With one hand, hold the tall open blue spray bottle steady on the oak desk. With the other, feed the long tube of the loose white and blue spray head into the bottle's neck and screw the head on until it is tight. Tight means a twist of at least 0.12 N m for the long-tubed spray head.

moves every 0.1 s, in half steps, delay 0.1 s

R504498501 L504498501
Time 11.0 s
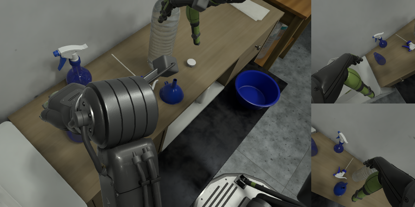C556 R524616386500600500426500568096t515488623i521606624m504606625r487607622l472604602e611583403 L477606306500600500574500433096t515512623i521394624m504394625r487393622l472396602e511607234

Rm500498500
Ri498500500m500481499r500489501l500498501
R503498499i496500500m500456485r500458494l502476507 L503496499
Ri495500500m502445462r502437467l506446496
Rm502459456r503450448l507439468
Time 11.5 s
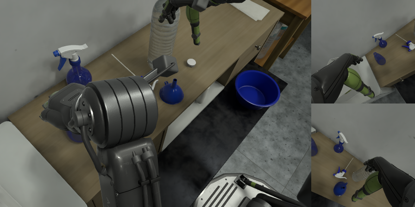C556 R524616386500600500426500568086t515488623i518605624m504572617r487577620l473589608e610583403 L477606306500600500574500433096t515512623i521394624m504394625r487393622l472396602e511607234

Ri498500500m502483469r502477457l505462455
Rl501489465
Rm500499494l500500486
Rm500500496r500500498l500502495
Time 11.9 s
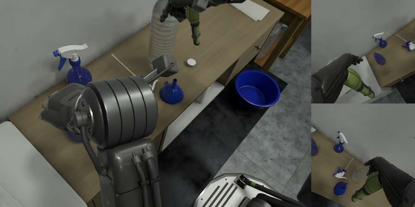C556 R524616386500600500426500568072t515488623i515605624m506544578r490539570l478538563e610583403 L477606306500600500574500433096t515512623i521394624m504394625r487393622l472396602e511607234

R503498499497500501500r500500498l500501497
R501504492493500502500r500500498
R498514480484502505500r500500498l501500499e499508502
R493524464470502507500l501500499e501512504
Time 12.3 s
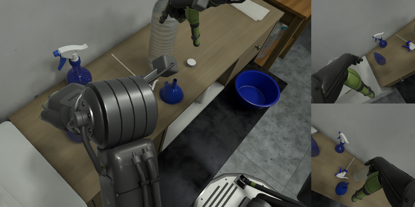C556 R523617385499600496427502568072t515488623i515605624m506544575r490539568l478539561e610584403 L477606306500600500574500433096t515512623i521394624m504394625r487393622l472396602e511607234

R492532449458504507500e502520507
R492534434446508510500r500501499e501526509
R492532422434512510500e503528509
R491526413420518507500r500501499e506538513
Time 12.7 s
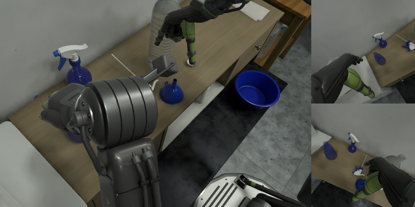C556 R521623371492593463429521567072t515488623i515606624m506544575r490540567l479539560e611588404 L477606306500600500574500433096t515512623i521394624m504394625r487393622l472396602e511607234

R492516409409524502500e508544513
R492500409399532498500e507542511
R491484417391540492500e513546513
R488470433384544483500e513552513
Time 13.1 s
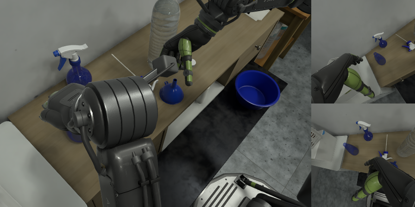C556 R517624348476540411445569546072t515488623i515606624m506544575r490540567l479539560e614598408 L477606306500600500574500433096t515512623i521394624m504394625r487393622l472396602e511607234

R484458459377550476500e515554511
R478462489374554467500e518556510
R473468517372556460500e520556509
R471482543372556454500e521554507
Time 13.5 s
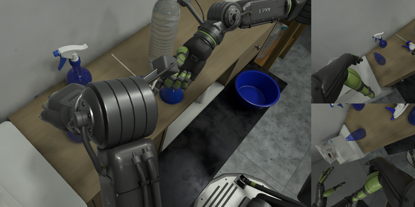C556 R511613344441468426472594482072t515488623i515606624m506544575r490540567l479539560e618609410 L477606306500600500574500433096t515512623i521394624m504394625r487393622l472396602e511607234

R470502566373556450500e523552506
R475526582376556447500e524550504
R483552589383552447500
R492572588390550449500
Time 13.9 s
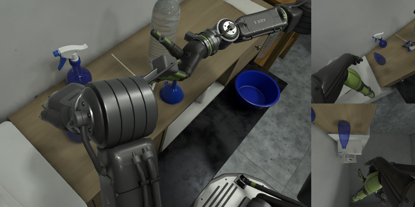C556 R504616360410459487483561423072t515488623i515606624m506544575r490540567l479539560e622617411 L477606306500600500574500433096t515512623i521394624m504394625r487393622l472396602e511607234

R501586580399550450500
R513594570408546453500
R521596557419542459500
R525592544432538463500
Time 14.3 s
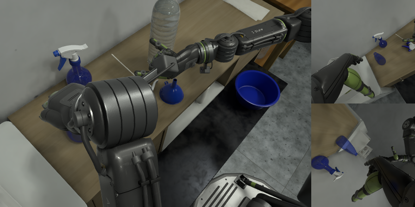C556 R504638379407504537464505407072t515488623i515606624m506544575r490540567l479539560e627625412 L477606306500600500574500433096t515512623i521394624m504394625r487393622l472396602e511607234

R527578532445534469500
R526562523458526475500
R523546514470518482500
R515526507482512490500
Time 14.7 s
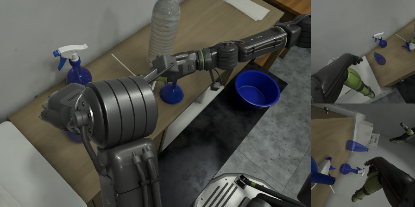C556 R510655386422540548442482420072t515488623i515606624m506544575r490540567l479539560e630630411 L477606306500600500574500433096t515512623i521394624m504394625r487393622l472396602e511607234

R508510503493506496500
hold
hold
hold
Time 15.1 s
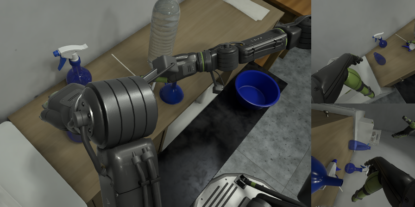C556 R511658387425545549438480424072t515488623i515606624m506544575r490540567l479539560e631632411 L477606306500600500574500433096t515512623i521394624m504394625r487393622l472396602e511607234

hold
R504494499
hold
hold
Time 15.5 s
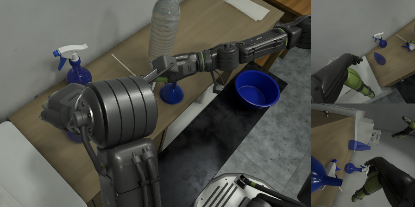C556 R511658387425545549438480424072t515488623i515606624m506544575r490540567l479539560e631631411 L477606306500600500574500433096t515512623i521394624m504394625r487393622l472396602e511607234

hold
R499502504496500492500t500508502i500493502 L501508503507494498500t500498500i500501500m500501500r500502500l500501501
R494506506493500483500t500512501i500489501 L499522504516490497500t500492502i500504501m500502500
R491510508491498476500t500512501i500488501 L494534504525484495500t500494502m500503500
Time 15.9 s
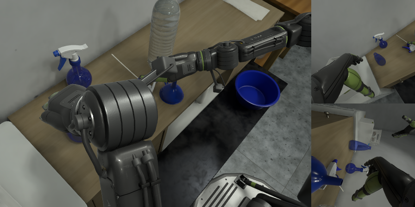C556 R511658387427549548438481424066t515492624i515601625m506544575r490540567l479539560e630630412 L477608307501600504576502435096t515510623i521395625m504394625r487394622l472396603e511607233

R489514509491498470500t500511500i500488500 L492540504530480493500t500501500i500499500m500501500
R488514511490500467500t500511500i500488500 L492542504532480494500t500504499i500498500
R490514511489500469500t500511500i500488500 L494540506532480494500
R492512510492500474500t500510500i500495500 L496534505525484494500
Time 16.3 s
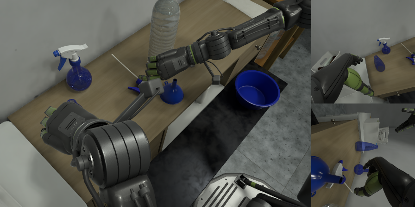C556 R508663389441568543435491424040t515509625i516583625m506544575r490540567l479539560e618606411 L474618309504596528585512449096t515510624i521396625m504396625r487395622l472397603e518611220

R494510506492500479500t500503500i500495500 L499526504520486496500
R497514497492498480500t500503500 L499522504518488497500
R497504509494502485500t500498500i500499500 L499520504516490497500
R494496517497504491500t500505499i500494499m500500499r500500499l500500499e450432435 L497520503514490496500
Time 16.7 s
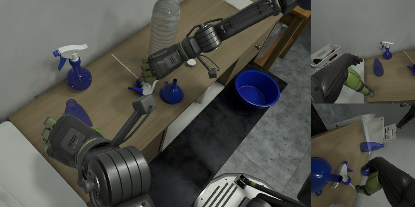C556 R506665390450577539435496424033t515513625i516579625m506544575r490540567l479539560e606585399 L473623310503591542590516459096t515510624i521396625m504396625r487395622l472397603e523609213

R498498512497502491500t500501500i500499500l500499500e469470458 L499520504514490496500
R503506503496500488500t500509499i500492499m500500498r500500498l500500499e478494476 L501520504516490497500
R503506503497502491500t499500500i500503500m500499500r500500501l500500501 L499518504516490497500
R503504503498502493500t500499500m500500501r500500501 L496526505520486496500
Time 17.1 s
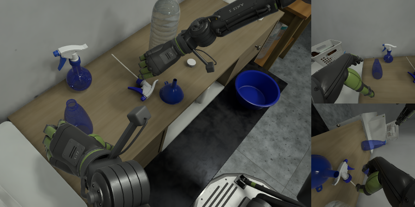C556 R505666392455581538434499425025t515518624i516574625m506544573r490540565l479539559e602581394 L473628311502586551593517467096t515510624i521396625m504396625r487395622l472397603e525607210

Rm500500501 L494538506527482494500
L494546506530480493500
L496546507532480494500
L497546508532480494500
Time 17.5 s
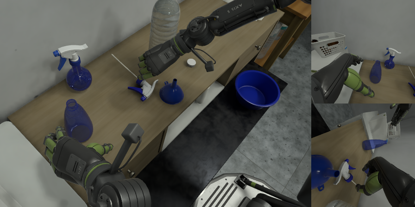C556 R505666392457582538434500425030t515516624i516578625m506544574r490540566l479539560e601580392 L470637314497573569597518485096t515510624i521396625m504396625r487395622l472397603e528605207

L497546509532480492500
L495546509532478492500
L495546509532478492500
L495544509532478494500
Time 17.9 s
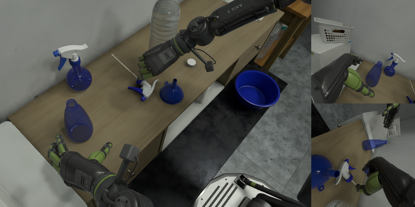C556 R505666392457582538434500425031t515515624i516578625m506544574r490540566l479539560e601580392 L469646316490558581599514502096t515510624i521396625m504396625r487395622l472397603e527608208

L494544511532478494500
L496544513532478492500e514596515
L496544511532480492500e530618518
L496540507527482494500e540614519
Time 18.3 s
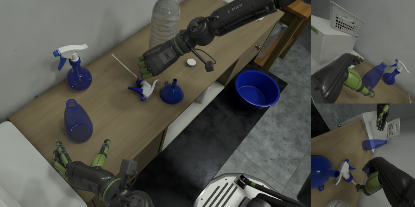C556 R505666392458582538434500425031t515515624i516578625m506544574r490540566l479539560e601580392 L467655319480538590598506519096t515510624i521396625m504396625r487395622l472397603e528623211

L496532505522484497500e541598522
L499518504513490498500e528562518
hold
hold
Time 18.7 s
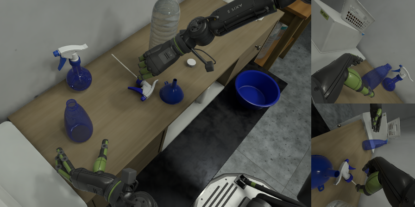C556 R506666392457582538434500425031t515515624i516578625m506544574r490540566l479539560e601580392 L465661319472526592596500529096t515510624i521396625m504396625r487395622l472397603e536643215

hold
hold
hold
L504492501
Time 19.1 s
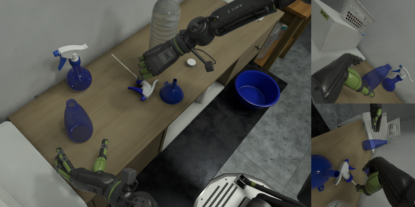C556 R505666392457582538434500425031t515515624i516578625m506544574r490540566l479539560e600580392 L465661319472526592596500529096t515510624i521396625m504396625r487395622l472397603e536643215

hold
hold
R502500501 L503498503
R498514506e498522506 L499502515e503522516
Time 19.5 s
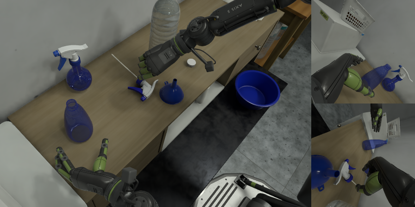C556 R505666392457582538434500425031t515515624i516578625m506544574r490540566l479539560e601580392 L466661320472526592596500529096t515510624i521396625m504396625r487395622l472397603e535643215

R494532511 L493506527e506540532
R494550517 L489512541e507552549
R492554516503498499500 L486514550e502548558
R494548511 L487518553e495538559
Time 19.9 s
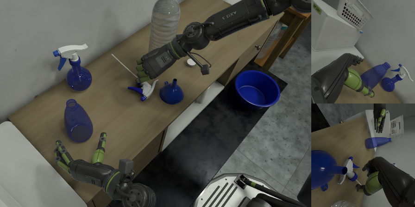C556 R504676395458582538434501425031t515515624i516578625m506544574r490540566l479539560e598590393 L463664328472526592596500529096t515510624i521396625m504396625r487395622l472397603e536653224

R499536504t500504500i500496500e498544506 L487516553e491530558
R502526501t500506500i500495500r500500499l500500499 L487516553e491524558
R503518503499502502500t500503500i500497500 L488514551t500492501i500507501m500506500r500506500l500503502e491520558
R503508499t500507499i500495499m500500499 L488512542t500486501i500514501m500512500r500512500l500507504e494516551
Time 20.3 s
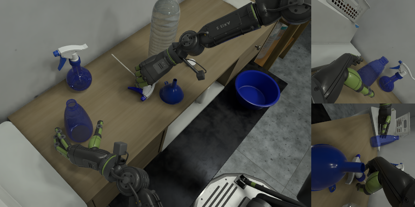C556 R503683396458582538434501425024t515520624i516574625m506544574r490540566l478539559e598597394 L459668339472526593596500528096t515508624i521398625m504397625r488397622l472397603e534658236

Rt500499500i500501500m501500500l501500500 L491510533t500487500i500513500m500512500r500512500l501507504e496512539
Rt500506499i500494499m500500499r500500499l501500500 L498504518t500499500i500499500m499500500r500505500l501506503e497506522
Rt499497501i499502501m500500501r500500501 Lt500491500i500503500m500503500r500504500l501506502e499502508
L502496501t500495500i500502500m500502500
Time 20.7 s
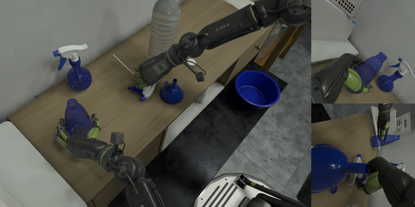C556 R503683396458582538434501425019t515523624i515572625m506544574r490540566l479539559e598598394 L458669344472526592596500529077t515498625i521406626m504405625r488407622l473407608e534660242

Rt500503501i500498501 Lt500487500i500508500m500505500r500506500l500505502
Rt500506500i500495500 Lt500497500i500503500m500505500r500505500l500508501
R502498501t500507500i500494500 Lt500502500i500503500m500505500r500500501
Rt500502500i500497500 Lt499501500i500498500m501500500r500501500l500501500
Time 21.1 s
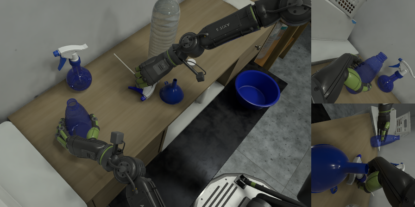C556 R503683396458582538434501425018t515525625i515571626m506543574r490540566l479539559e598598394 L458669344472526592596500529066t516492625i521412626m504410625r487411622l473415610e534660242

Rt501508498i501492498m500500499r500500499 Lt500491500i500502500m501500500
Rt502516496i502485496m500500497r500500497l500500498 Lt501481499i500506500m500502500
Rt502521493i503479494 Lt501479498i500509500m500505500r500503500
Rm500500497r500500497l501500497 Lt500482498m500506500
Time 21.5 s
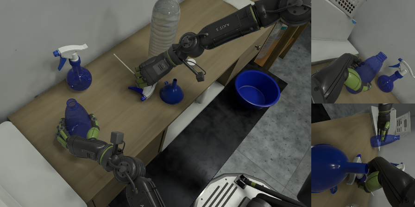C556 R503683396458582538434501425015t515526625i515570625m506544572r490540565l479539558e598598394 L458669344472526592596500529063t516489625i521412626m504410625r487410622l473413609e534660242

Rt502520494m500500497r500500497 Lt500482497i500511499m500509499r500504500l500502500
Rm500500497r500500497l501501498 Lt500482497i499512499
Rm500500497r500500497l500500498 Lr500504500
Lt500481498i500510500r501504500
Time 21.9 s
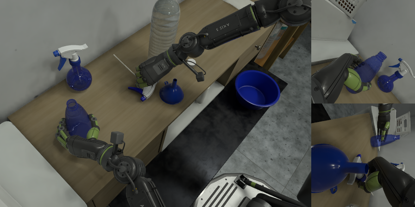C556 R503683396458582538434501425015t515527624i516570625m506544568r490540561l479540555e598598394 L458669344472526592596500529060t516488624i521414625m504412625r487411622l473415609e534660242

Rm500500497r500500497l500500498 L503498499
R502482501
R502456501m500500497r500501498l500501498
R504426495496502499500 L509488503500502500500
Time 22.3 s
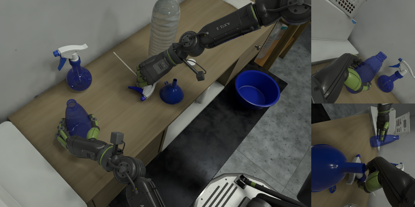C556 R503681396458582538434501425015t515527624i516569625m506544566r490540558l479540553e598597394 L458669344472526592596500529060t516489625i521414626m504412625r488412622l473415609e534660242

R506404487490506499500 L521474507500506500500
R507392479481512500500m500501498r500501499l500501499e518422496 L542470514500510500500
R508394475475516498500e524430497 L570482523500514500500
R508404475471518499500e522442497 L592494534500518500500e511508491
